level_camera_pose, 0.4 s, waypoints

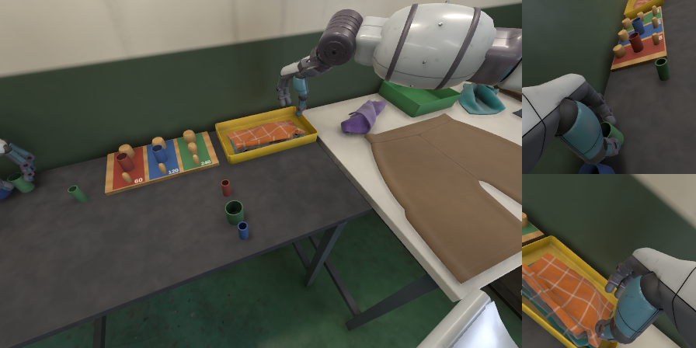R 98 402 644, 0 100 0, -53 0 85, 52, tips 21 22 153, 30 94 154, 6 94 154. L -671 479 402, 0 100 0, -60 0 -80, 24, tips 22 -35 153, 30 -78 155, 6 -81 154. Head -32 49. Camera 529, 0 75 66, 100 0 0
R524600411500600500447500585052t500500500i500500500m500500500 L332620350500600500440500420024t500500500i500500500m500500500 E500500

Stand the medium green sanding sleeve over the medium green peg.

R525600411500600500447500585052t500499500m500499500 L339608352500600500440500420009t501492498i500507498m499502499 E502500
